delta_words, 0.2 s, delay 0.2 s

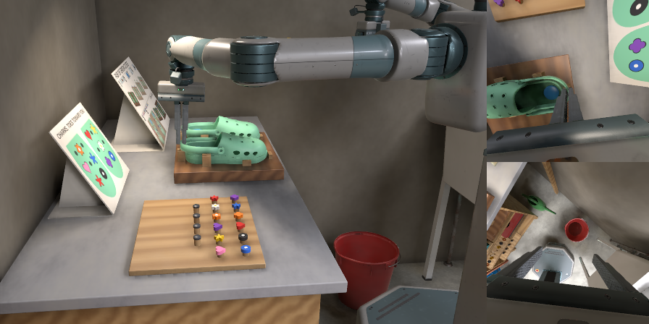R 461 252 1713, 0 100 0, 80 0 60, 128. L -179 398 1293, -5 100 1, -99 -5 -9, 5. Base. Camera 501, 0 34 94, 100 0 0

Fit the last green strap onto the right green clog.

R right 0 L down 3 tipaway 0 open 10 B500500500
